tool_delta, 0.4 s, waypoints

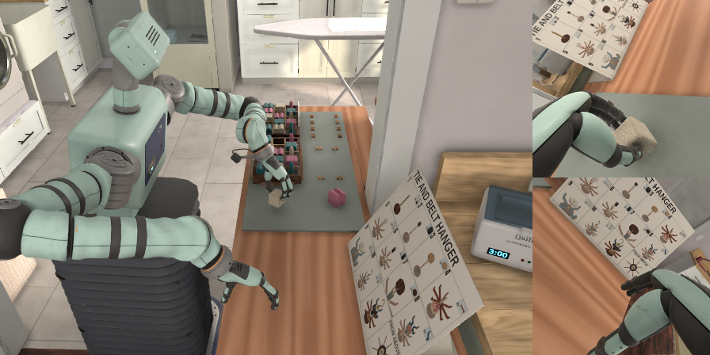R -52 705 588, 0 100 0, 100 0 -8, 81, tips 13 -10 103, 18 89 104, 3 90 105. L 13 779 1042, 0 100 0, -81 0 58, 31, tips 13 -18 105, 18 -60 106, 3 -62 105. Base. Camera 849, -1 57 82, 100 3 0

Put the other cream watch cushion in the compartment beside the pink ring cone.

R500500500500500500500 L442539465499496522482t500494499i499504499m500502500 B500500500
